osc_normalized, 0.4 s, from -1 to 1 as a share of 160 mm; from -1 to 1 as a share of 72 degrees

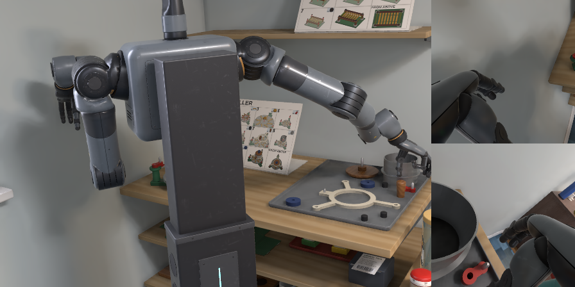R 83 -822 879, 1 0 -100, -43 -90 -1, 74, tips 17 3 124, 28 91 125, 6 96 125, -13 40 67. L 433 260 1148, 0 0 -100, -100 0 0, 96, tips 17 13 122, 29 -106 123, 6 -107 125, -18 -107 121. Base. Camera -1263 365 1530, 91 -31 -29, -35 -94 -7

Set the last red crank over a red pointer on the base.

[-0.009, -0.002, -0.081, 0.000, 0.000, 0.000, 0.27, 0.000, 0.106, 0.000, -0.010, -0.096, 0.000, 0.000, -0.093, -0.001, 0.000, 0.000, 0.000, 0.000, 0.000, 0.000, 0.000, 0.000, 0.000, -1.00, 0.000, 0.000, 0.000, 0.000, 0.000, 0.000, 0.000, 0.000, 0.000, 0.000, 0.000, 0.000, 0.000, 0.000, 0.000]
